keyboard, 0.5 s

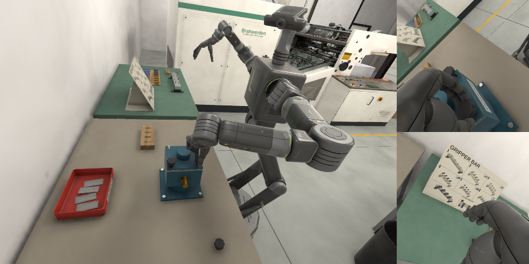R 71 275 1328, 0 100 0, -100 0 2, 96, tips 15 -12 123, 21 106 124, 4 106 125, -13 107 122, -28 104 102. L 65 459 528, 0 100 0, 8 0 -100, 24, tips 14 -27 124, 24 -66 125, 6 -66 125, -10 -43 56, -22 -41 51. Base. Camera 641, 7 54 84, 99 -13 0

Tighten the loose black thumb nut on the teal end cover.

L> a1 e64 x15
